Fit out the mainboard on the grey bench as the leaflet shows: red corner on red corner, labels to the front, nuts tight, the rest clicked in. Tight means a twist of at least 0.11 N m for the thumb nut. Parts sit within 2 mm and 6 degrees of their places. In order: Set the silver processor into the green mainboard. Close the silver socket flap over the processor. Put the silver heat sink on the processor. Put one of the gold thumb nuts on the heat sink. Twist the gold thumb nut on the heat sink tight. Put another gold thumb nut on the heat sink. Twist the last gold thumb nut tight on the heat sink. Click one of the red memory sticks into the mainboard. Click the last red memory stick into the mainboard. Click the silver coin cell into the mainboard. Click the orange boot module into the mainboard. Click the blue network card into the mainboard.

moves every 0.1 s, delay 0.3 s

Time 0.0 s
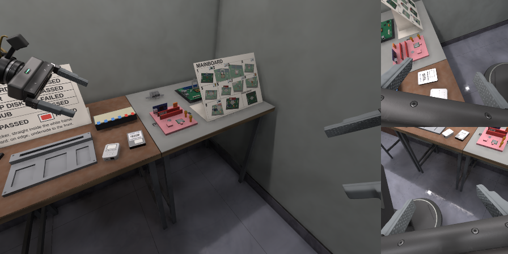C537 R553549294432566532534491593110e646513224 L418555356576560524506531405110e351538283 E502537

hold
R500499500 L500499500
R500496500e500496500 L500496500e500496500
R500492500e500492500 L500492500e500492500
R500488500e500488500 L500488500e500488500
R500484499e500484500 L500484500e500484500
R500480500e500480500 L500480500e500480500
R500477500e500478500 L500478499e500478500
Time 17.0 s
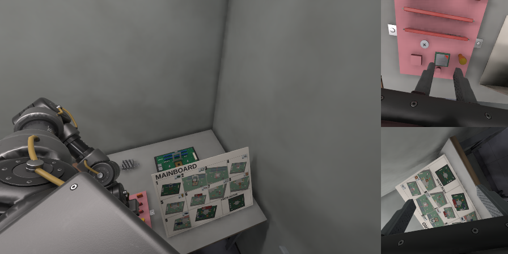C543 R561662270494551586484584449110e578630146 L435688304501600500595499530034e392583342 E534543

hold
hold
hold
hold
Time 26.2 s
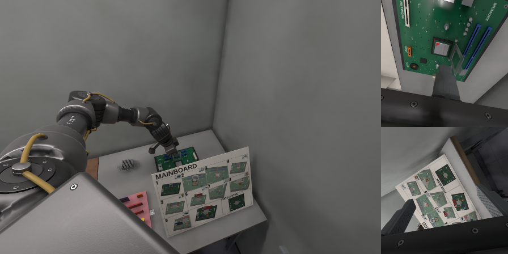C543 R561661270494551586484584449110e578630146 L478682387533594511481495598000e412580354 E534543

L498497506521539498500
L498497507522539498500
L499497507524538498500
L499497507525537499500e494496498
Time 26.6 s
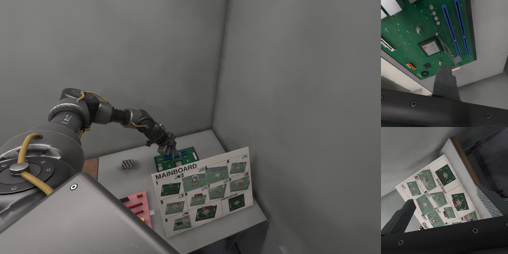C543 R561662270494551586484584449110e578630146 L477681390543589515536468587000e408577353 E534543

L499497507526536500500
L500497507526535500500
L499498507528535500500
L499498508529534500500
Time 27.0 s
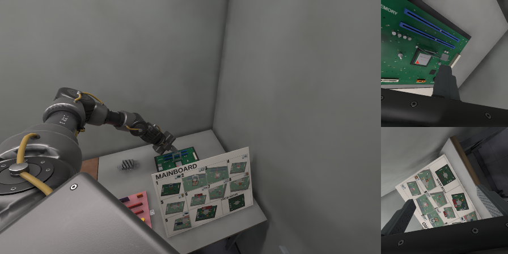C543 R561662270494551586484584449110e578630146 L477680393554582518572444541000e406576352 E534543

L498498508530532501500
L499498508531531501500
L499499508532531501500
L499498508532530502500e507506502
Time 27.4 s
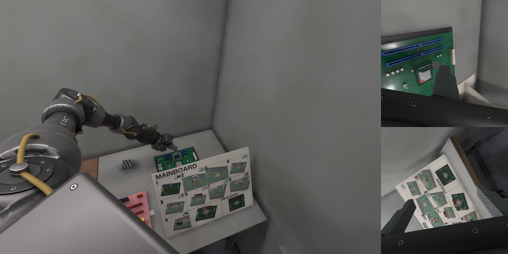C543 R561662270494551586484584449110e578630146 L477679396563574522577441478000e405578352 E534543

L499498508533528502500e504508499
L499498508534527502500e502512497
L498499506531524502500e502513497
L499498506526519502500
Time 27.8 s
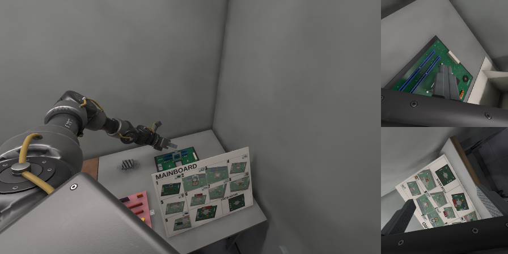C543 R561662270494551586484584449110e578630146 L476678399572565525556466424000e406580351 E534543

L500499504516511501500
hold
hold
hold
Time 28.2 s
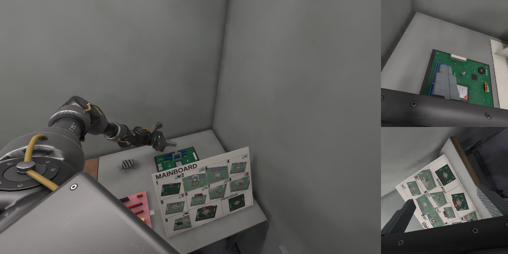C543 R561662270494551586484584449110e578630146 L476677402578557526532499405000e407584351 E534543

L499511501
L499521500
L503520491
L507512482
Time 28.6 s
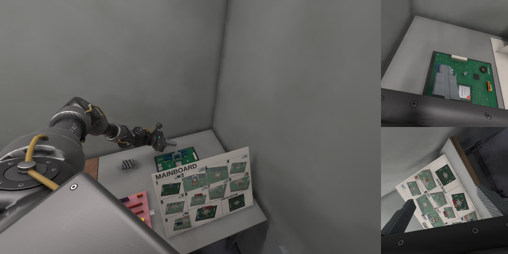C543 R561662270494551586484584449110e578630146 L475679402578557526532500405000e408586350 E534543

L509504474
L509500471
L509498470
L508499471e488497495
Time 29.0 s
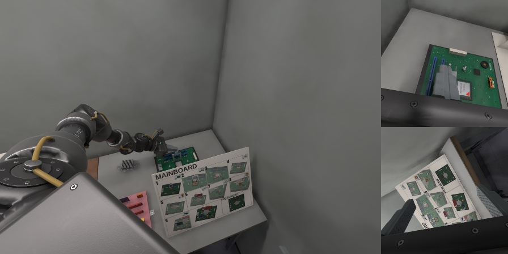C543 R561662270494551586484584449110e578630146 L478685395578557526532500405000e409590349 E534543

L508502473
L507506476500500500500
L506511481
L505515485
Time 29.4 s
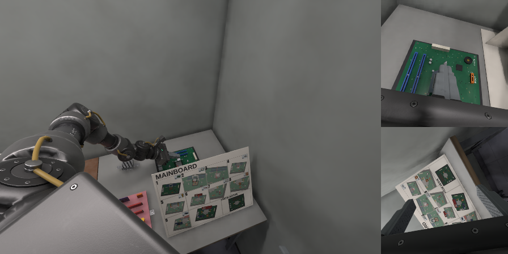C543 R561662270494551586484584449110e578630146 L481685383578557527532500405000e405589347 E534543

L504515491
L502514493
L501513495
L501512496
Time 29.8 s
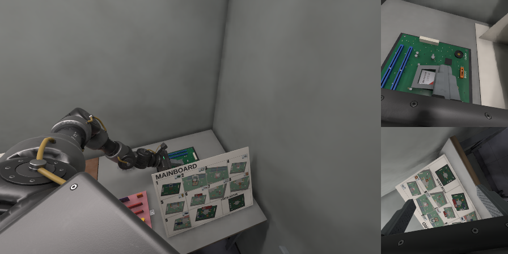C543 R561662270494551586484584449110e578630146 L483690377578557527532500405000e406593346 E534543

L501507498
hold
hold
hold
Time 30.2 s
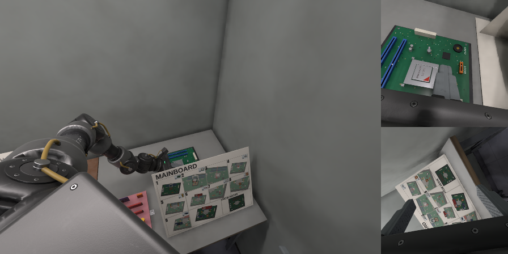C543 R561662270494551586484584449110e578630146 L484695376578557527532500405000e408597345 E534543

L500490500
L497478500497498501540
L488468503489492503540
L479467502479485505540
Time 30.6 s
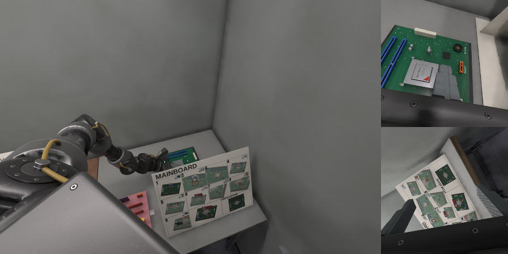C543 R561662270494551586484584449110e578630146 L484693375578557527532500405000e408596345 E534543

L472474503473479507540
L467484503470474509540
L465494504471472510531e487473500
L465500504472470510500e493480501
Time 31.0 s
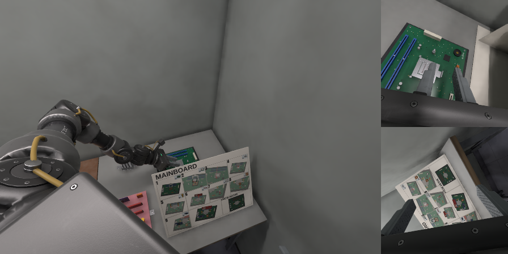C543 R561662270494551586484584449110e578630146 L476681377568568525551480416045e397580347 E534543

L465502504474468510500e496485501
L464502504476466511500
L464502504479465512500
L464502504481464513500
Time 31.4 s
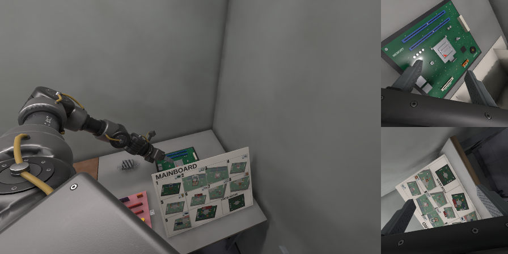C543 R561662270494551586484584449110e578630146 L461680378548585519583463458076e393571346 E534543

L464502504484462514500
L464502504486462515500
L464502503489462515500
L464501504491461516500e516500510
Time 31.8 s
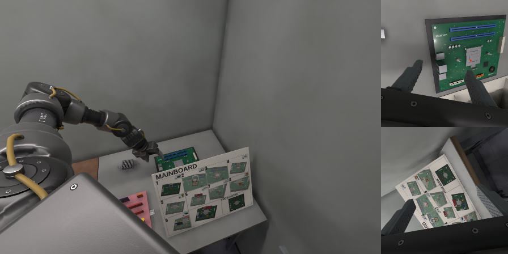C543 R561662270494551586484584449110e578630146 L447681379524596513596474515076e393569347 E534543

L463500503494460516500e516499510
L464500504496460517500
L463501504499461518500
L464501504501461519500
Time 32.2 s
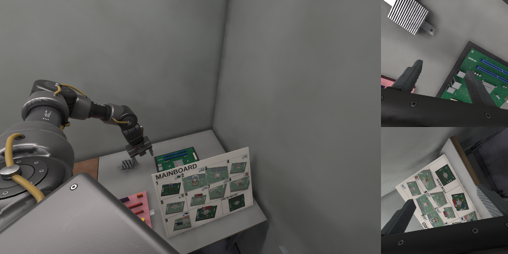C543 R561662270494551586484584449110e578630146 L432681381498600506575498566076e398568350 E534543

L464503503504462519500
L465508503506463520500
L468517503508467519500
L472525502509471517500
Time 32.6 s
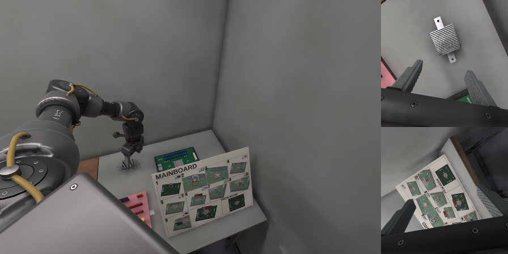C543 R561662270494551586484584449110e578630146 L416681382471596498527511596076e406572354 E534543

L481527501507482512500
L492524501503492506500
L498514500
hold
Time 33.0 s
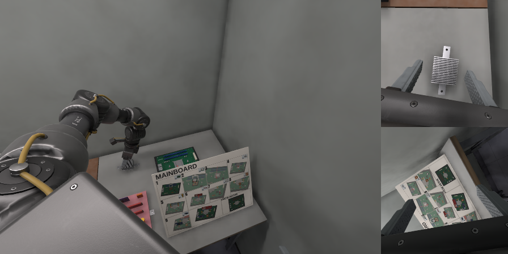C543 R561662270494551586484584449110e578630146 L405690383452587492486501599076e418584355 E534543

L500501500501500500500
hold
L500502500
L501508501500499500500
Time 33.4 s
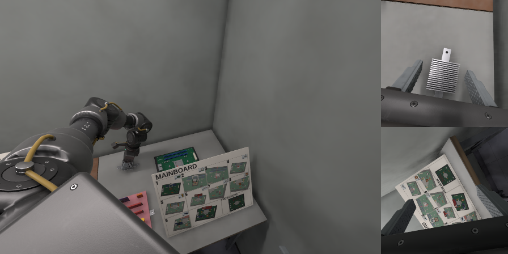C543 R561662270494551586484584449110e578630146 L404694383451587492484500599076e421587355 E534543

L502514502
L501517502
L500516500
L500510500
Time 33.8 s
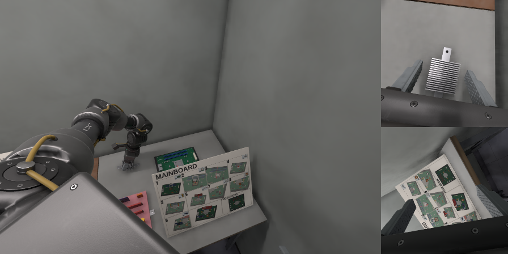C543 R561662270494551586484584449110e578630146 L405697384451587491483500598076e424590354 E534543

hold
hold
L500500500500500500460
L500500500500500500460
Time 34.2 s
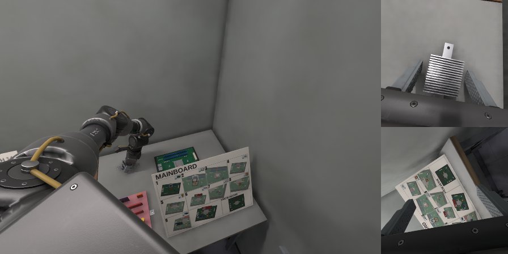C543 R561662270494551586484584449110e578630146 L405701384451587491483500599076e427594353 E534543

L500500500500500500460
L500500500500500500460
L500499500500500500460
L500499500500500500490
L500500500500500500490
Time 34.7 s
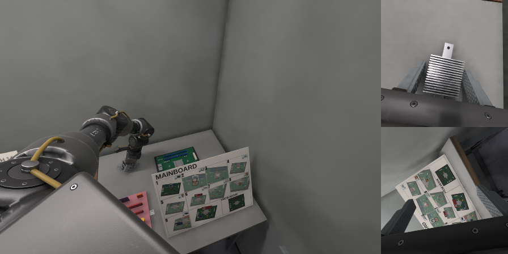C543 R561662270494551586484584449110e578630146 L405701384451587491483500599056e427594353 E534543

L500500500500500500490
hold
hold
hold
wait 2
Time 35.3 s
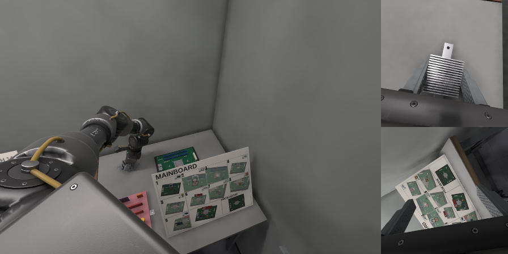C543 R561662270494551586484584449110e578630146 L405701384451587491483500599055e427594353 E534543

hold
L500487500
L502473500500501499500e481473508
L509459500496509496500e473459509
L518455499492519492500e471456507
L528463500489528488500
L535477500488535485500
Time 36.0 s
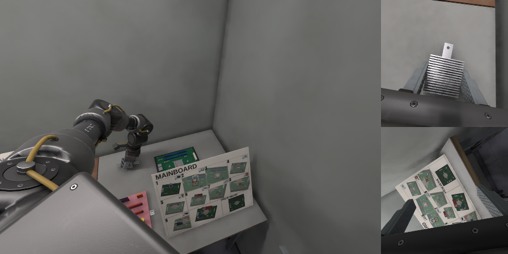C543 R561662270494551586484584449110e578630146 L406692384452588492488502599055e420585355 E534543

L538490501488539484500
L537496501490540484500
L538499501493542485500
L538500501495542485500
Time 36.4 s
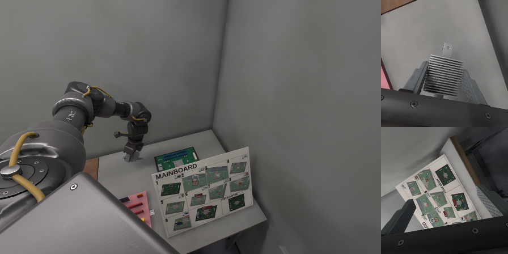C543 R561662270494551586484584449110e578630146 L420681384468595497537516592055e411573356 E534543

L539500500497542486500e497493500
L539500500499543486500e497493500
L539499501502543487500e496495499
L539499501504543487500e496498499
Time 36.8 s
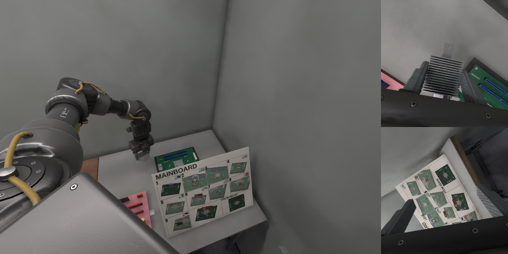C543 R561662270494551586484584449110e578630146 L436681384488599502585509552055e409570356 E534543

L538499501506543488500e497498499
L537499500508542488500e499500500
L538498500511542489500
L539499501513542490500
